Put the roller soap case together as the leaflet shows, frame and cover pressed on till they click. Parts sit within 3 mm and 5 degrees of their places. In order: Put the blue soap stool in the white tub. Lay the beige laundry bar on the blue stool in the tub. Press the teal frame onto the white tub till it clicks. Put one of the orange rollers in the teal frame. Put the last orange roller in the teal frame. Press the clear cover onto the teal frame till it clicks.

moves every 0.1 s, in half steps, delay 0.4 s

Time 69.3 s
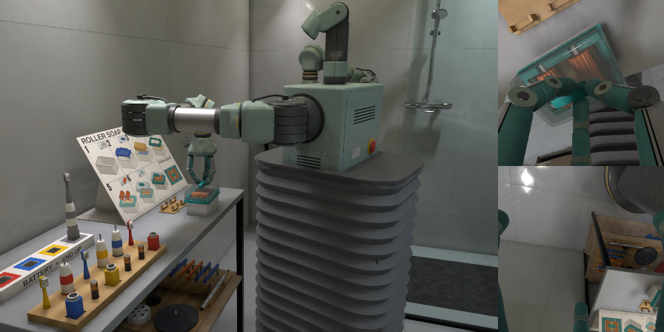C515 R559552620500600499439500421142t500418647i571541647m429541647e619520641 L462594551499600499521501598012t500514646i512493646m487493646e432533488

L500512496
L501516497
L501520497
L500524496
L500526496
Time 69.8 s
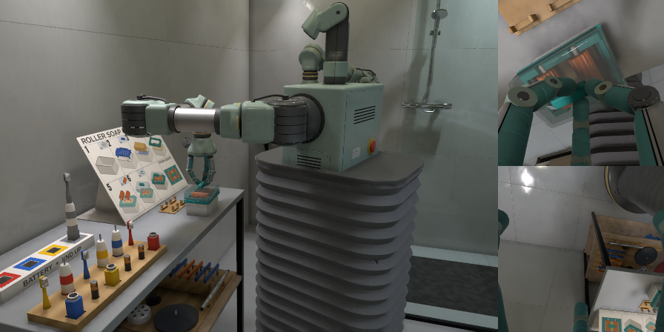C515 R559552620500600499439500421142t500418647i571541647m429541647e619520641 L462595551499600499521501598012t500514646i512493646m487493646e432533487

L500528494i487508493m513507493
L500528494
L500528494
hold
hold
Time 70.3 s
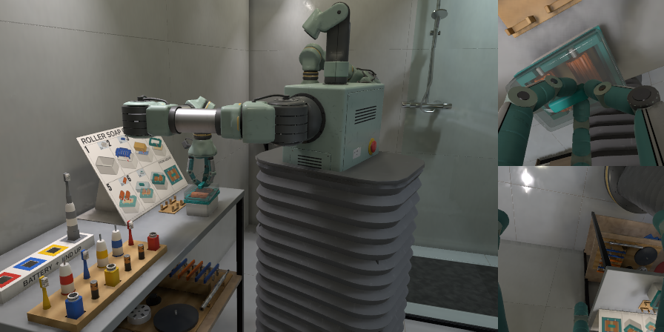C515 R559552620500600499439500421142t500418647i571541647m429541647e619520641 L462596551499600499521501598011t500512645i512493646m488493646e432534488

L500518494t500494498i490505496m510505496
L500508494t500498499i497502499m504502499
L500498494t500501500i501500500m499500500
L500490494t500502500i502499500m498499500
L502486493t500503500i503498500m498498500
L502482495t500504500i503497500m497497500
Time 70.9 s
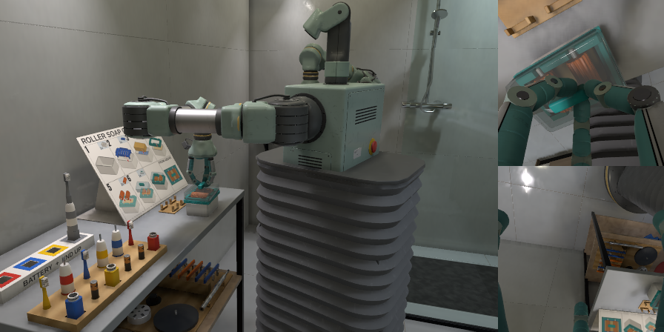C515 R559552620500600500439500421142t500418647i571541647m429541647e619520641 L462596551499600499521501598011t500512645i512494645m487494645e432535488

L503480497t500513501i511493501m489492501
L503476497t500520501i517489501m483489501
L506462493t500517501i515491501
L509442486
L523414465t500504500
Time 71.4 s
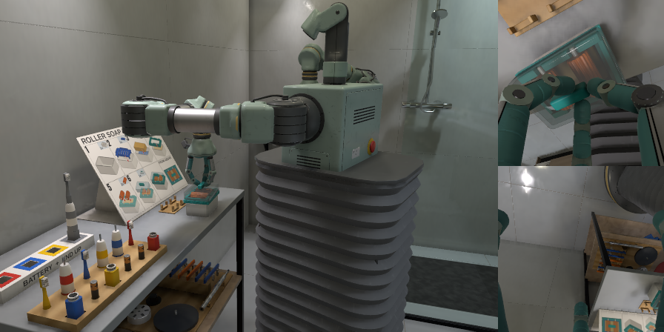C515 R558552620500600499439500421142t500418647i571541647m429541647e619520641 L462595551500600499521501598018t500516645i515492645m484492645e432533487

L535394448i502499500e501442474
L546390435i501499500e500444468
L546400435
L538422444
L529444459
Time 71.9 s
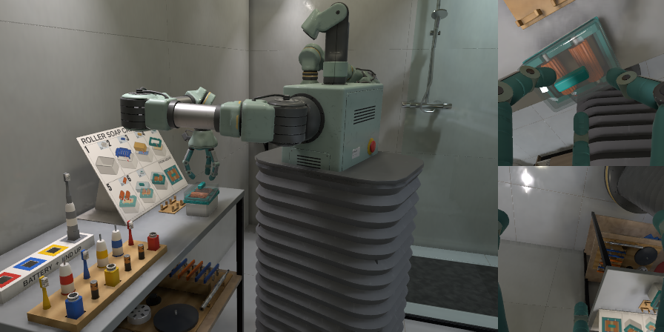C515 R558552620500600499439500421142t500418647i571541647m429541647e619520641 L463587549499600499521501598058t500537646i532482647m468482646e432528486

L518466474
hold
hold
hold
hold
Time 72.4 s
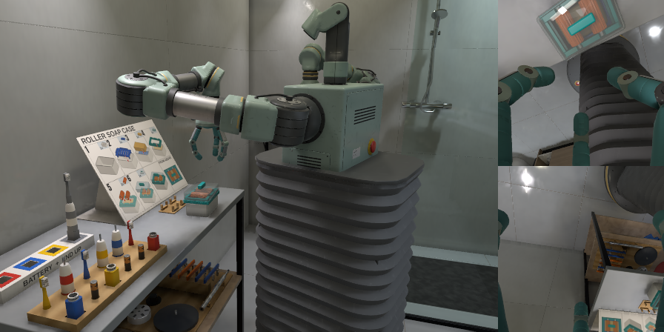C515 R559552620500600499439500421142t500418647i571541647m429541647e619520641 L471569538499600499521501598059t500538646i533481647m467481646e432518481

hold
hold
hold
hold
hold
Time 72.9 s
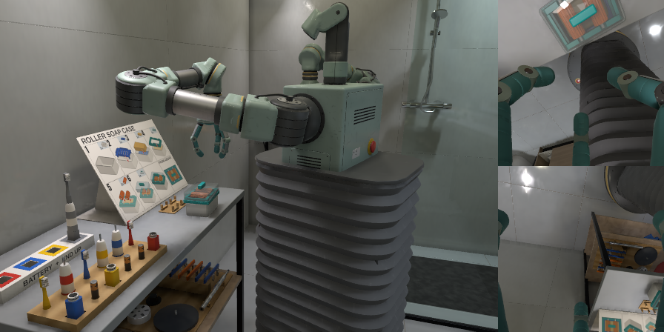C515 R558552620500600499439500421142t500418647i571541647m429541647e619520641 L472567536499600499521501598059t500538646i533481647m467481646e432517480

hold
hold
hold
hold
hold
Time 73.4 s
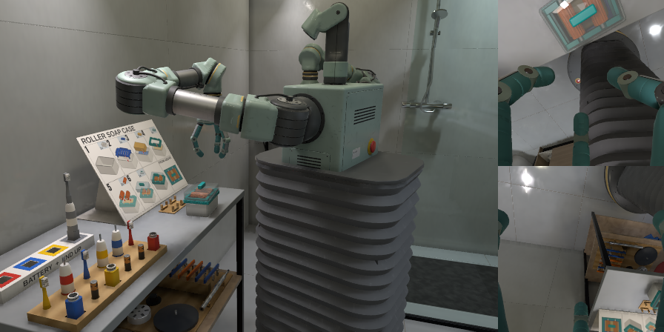C515 R559552620500600499439500421142t500418647i571541647m429541647e619520641 L472567536499600499521501598059t500538646i533481647m467481646e432517480

done
